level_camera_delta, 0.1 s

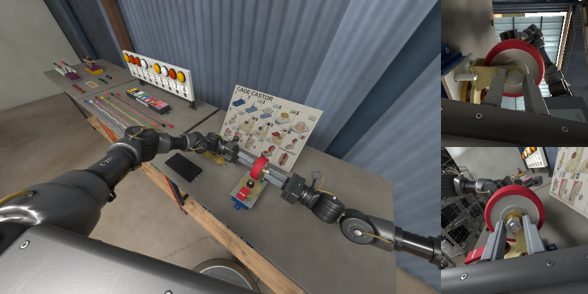R 190 487 326, -77 0 64, 62 23 75, 26. L 129 486 378, 79 -1 -62, -16 -97 -19, 27. Base. Camera 596, 0 72 70, 100 0 0

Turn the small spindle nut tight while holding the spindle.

R500500500507500493500 L500500500493500506500 B500500500
